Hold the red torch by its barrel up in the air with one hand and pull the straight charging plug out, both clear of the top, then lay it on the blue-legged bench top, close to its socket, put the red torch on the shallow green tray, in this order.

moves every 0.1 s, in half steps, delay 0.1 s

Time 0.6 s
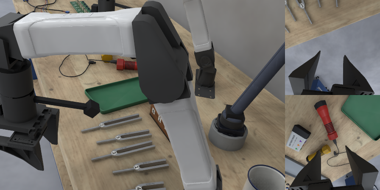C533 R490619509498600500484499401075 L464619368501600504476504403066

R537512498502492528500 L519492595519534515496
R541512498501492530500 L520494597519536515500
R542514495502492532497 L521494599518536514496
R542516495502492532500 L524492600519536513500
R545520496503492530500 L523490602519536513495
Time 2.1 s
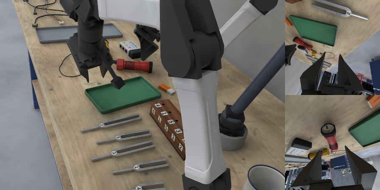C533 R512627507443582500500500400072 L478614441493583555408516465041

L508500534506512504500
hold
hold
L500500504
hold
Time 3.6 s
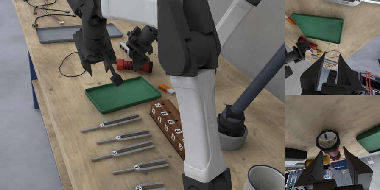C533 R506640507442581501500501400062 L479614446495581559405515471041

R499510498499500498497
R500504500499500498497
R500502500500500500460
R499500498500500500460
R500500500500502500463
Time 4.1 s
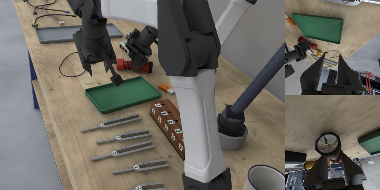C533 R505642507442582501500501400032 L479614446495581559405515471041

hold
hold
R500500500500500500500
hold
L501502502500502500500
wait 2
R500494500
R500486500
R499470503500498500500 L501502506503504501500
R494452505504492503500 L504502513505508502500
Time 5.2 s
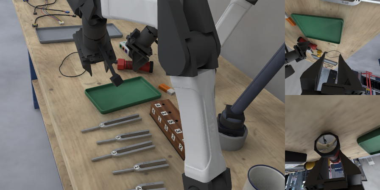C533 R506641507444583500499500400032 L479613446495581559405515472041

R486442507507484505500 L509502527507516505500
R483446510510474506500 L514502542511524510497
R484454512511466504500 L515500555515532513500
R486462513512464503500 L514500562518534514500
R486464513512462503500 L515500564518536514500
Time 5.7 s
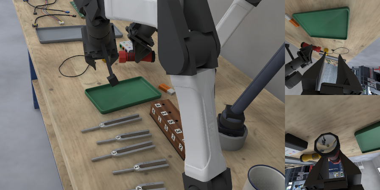C533 R506632509446584495519506402032 L482613455501574567401509491038

R486466513512462503500 L517500563518536514500
R485466514512460503500 L516498566520536515500
R486466513513460505500 L517496567520536515500
R486466513513462505500 L516496566519536515500
R486466513512462503500 L516498566519536515500
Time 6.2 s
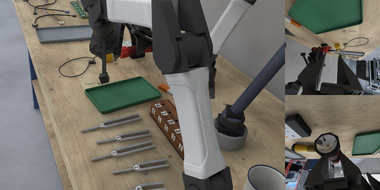C533 R506627511451586486549515414032 L486612471514564576402496521038

R486466513512460503500 L515500564519534515500
R486466513512460503500 L517500563520536515497
R488468512512462503500 L517500558518536514497
R486468513511464504500 L516500557518534514500
R488472512508470503500 L514502549514528511500
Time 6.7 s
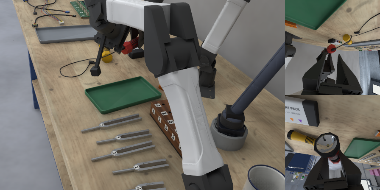C533 R505621514459589480574520436032 L489612485529554579414479546035

R489476510506478504500 L512502534511520508500
R491482504504488505500 L508502521506512504500
R492488502503494505500
hold
hold
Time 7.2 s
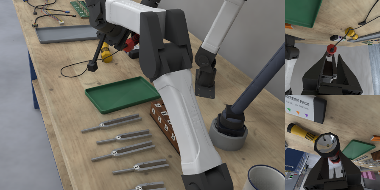C533 R505619515462590478582522447032 L491611491536550579421471554035

L504506509
L509510518500504500500
L516514532
L520516541498504501496
L521520543498504501500
L520522537500504500495
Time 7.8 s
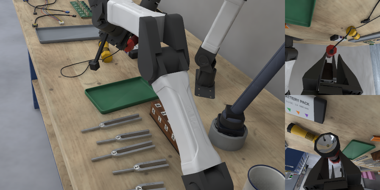C533 R505619515462590478582522447032 L493613497537551578422471556035

L514520524
L508514516
hold
hold
hold
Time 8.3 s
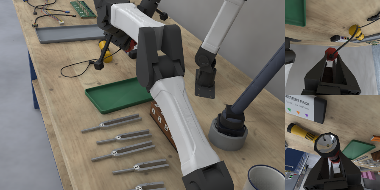C533 R505619515462590478582522447032 L496616502538551577423471557030

L505504502499498498494
L505506502497498499470
hold
hold
hold
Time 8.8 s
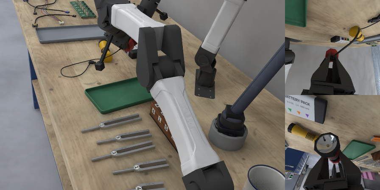C533 R505618516462590479582522447032 L495616502538551577422472556012

R492490502 L500500500
R497490508504500503500 L490510494496496500500
R502492514508504498500 L482520486491492500500
R509492522512506497500 L472528478486488502500
R514492529513508496500 L461538470481486502500
R519494535516508492500 L450542462479482501500
R523494542518510491500 L443550454477480502500
R528494549522512490500 L435558447472476502500
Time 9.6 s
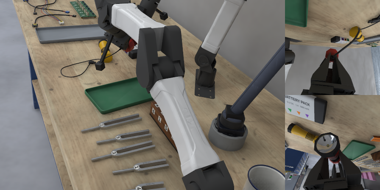C533 R506619516463591480582522447032 L495617502536553577422473556012

R532494553523514489500 L428564439470474501500
R534494557524514486500 L423568433468472502500
R537494558526516485500 L419572428465472501500
R534492557 L418572426463470502500
hold
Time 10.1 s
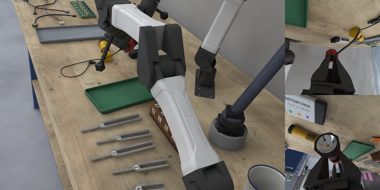C533 R507619517464592482582521447032 L494618501535554577421473555012

R514490529
hold
hold
L505512496
L507514497496500500500
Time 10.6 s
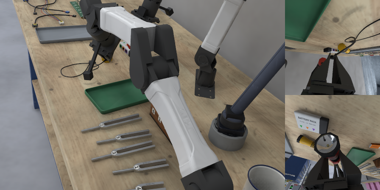C533 R511619523469595491580521444032 L484625493525563573415478548012

L513518498495504503500
L522528496491508504500
L534536497489514510500
L539544499490516511500
L536550501490514511500
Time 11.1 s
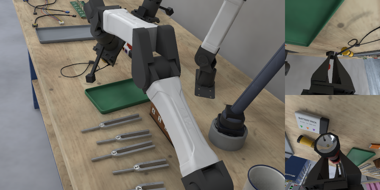C533 R511619523470595492580521444032 L488630492527568568418478554012

L525546501493508508500
L512532507
L506528508
L503520507
L502518504500500500516
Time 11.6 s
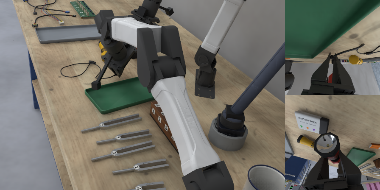C533 R511619523470595492580521444032 L493639493528572563423477560012

L503516501
hold
hold
hold
hold
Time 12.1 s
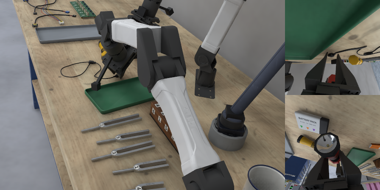C533 R511619523470595492580521444032 L493640494527572564423476560028

hold
hold
hold
hold
L503504496
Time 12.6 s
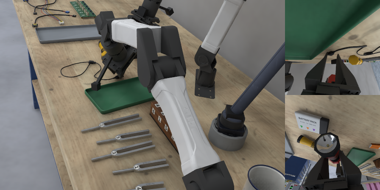C533 R511619523470595492580521444032 L493640494527572564423476560028

L502492490
L501472484496500497500
R495490504 L497450470496496497503
R495494494502502504500 L486436447496488497500
R492498479498506505500 L477432425496480495500
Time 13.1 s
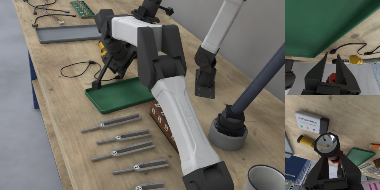C533 R511619523470595492580521444032 L493637490528573562422479560031

R486502449492508506500 L474440404493474495500
R481506423486512507500 L474450395490470494503
R479510406480516510500 L478462391489468492500
R480512399478518510500 L478466391489468490503
R478514395477518511500 L479464392487470491500
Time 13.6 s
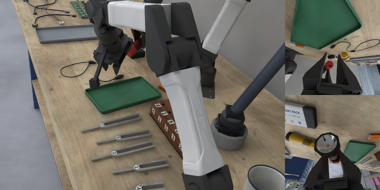C533 R508621509466593485574517435032 L487623468518576562410486542034

R476514390476518509500 L478460391487470491500
R477514391476518509500 L480460394489470492500
R479516392476516509500 L478464399489472492500
R480528403478514510500 L482472422492478493500
R482536416482512509500 L488482448496486495503
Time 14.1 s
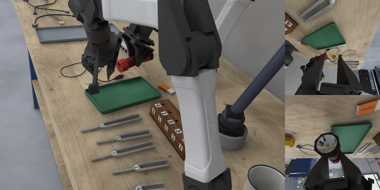C533 R504626483458587474563506422032 L481615442508581558402496520037

R482544435486510507500 L497492470496492497500
R485546454489508505500
R486542471494504505500
R488532484 L499496498
R489518492
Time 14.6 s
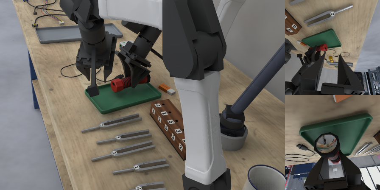C533 R502638469454583468556500417032 L479613436507582556401499513040

R490510494
hold
hold
hold
R502504499500500500523
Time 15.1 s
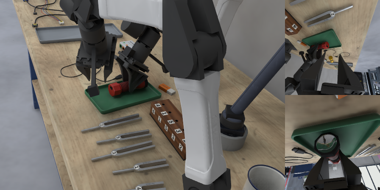C533 R501641468452582468556500417032 L480613436507582556401499513040

hold
hold
hold
R502500499
R503494501
R504486503
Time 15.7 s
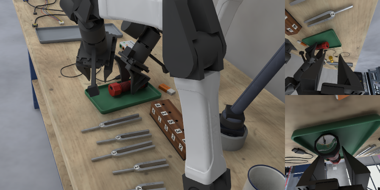C533 R501641468452582468556500417055 L480613436507582556401499513040

R505468502
R505448502498500501506
R512432506
R518422509501500502507
R519420511
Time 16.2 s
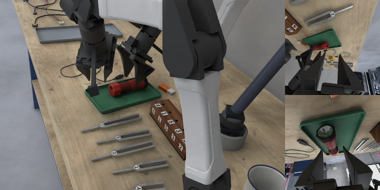C533 R503630469452582468556500417068 L480613436507582556401499513040

R517422512500500500500
R514440511
R511460508
R507480505
R503490501500500500503
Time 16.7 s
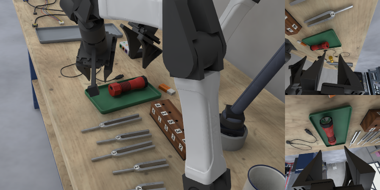C533 R507617472453582468556500417068 L480613436507582556401499513040

hold
hold
hold
hold
hold
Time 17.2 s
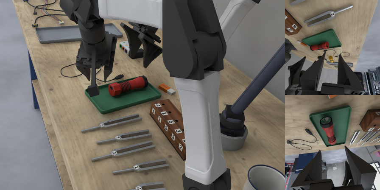C533 R507616472453582468556500417071 L480613436507582556401499513040

hold
hold
hold
hold
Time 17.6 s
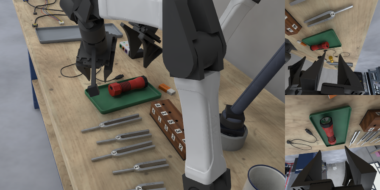C533 R507616472453582468556500417071 L480613436507582556401499513040

hold
hold
hold
hold
hold
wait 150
done
